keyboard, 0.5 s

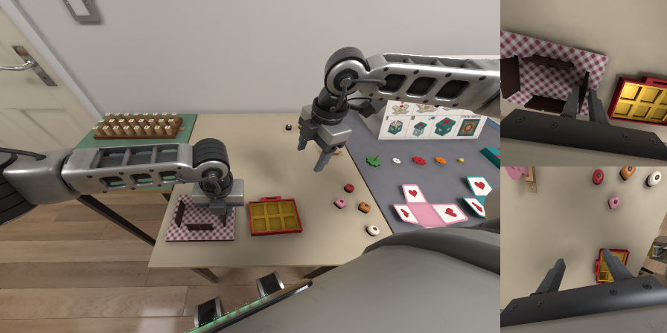R 159 323 306, 0 100 1, 34 1 -94, 71. L -70 429 199, 0 100 0, 100 0 1, 18. Base. Head -20 50. Camera 1267, 0 77 64, 100 0 0

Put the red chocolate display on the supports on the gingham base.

R> a62 f30 s52 e7 z24 L> a64 r51 s24
